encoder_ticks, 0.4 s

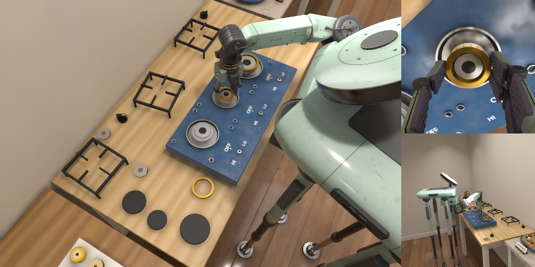R joints 75 112 -62 134 -55 93 82, 517 6 107, 0 0 -100, -28 -96 0, 59. Torso joints 603. Base. Camera 59 518 983, 38 -32 -87, -65 -76 0
2901,3328,1341,3568,1425,3105,2976,59,603,0,0,2048

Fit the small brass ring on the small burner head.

2901,3328,1342,3568,1424,3105,2976,72,603,0,0,2048
